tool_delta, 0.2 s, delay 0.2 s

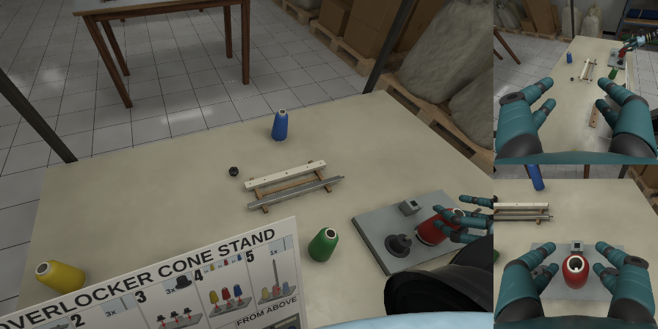R 447 469 248, -27 59 76, 94 0 34, 55, tips 19 -36 131, 19 36 131, -19 35 131, -19 -35 131. L -294 164 196, 67 49 55, 62 3 -78, 62, tips 19 39 131, 19 -39 131, -19 -39 131, -19 39 131. Base. Camera 602, 0 78 63, 100 0 0

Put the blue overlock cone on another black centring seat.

R534491475500500500506t500497500i500503500m500504500r500496500 L500500500500500500501t500500500i500499501m500499501r500501501 B500500500
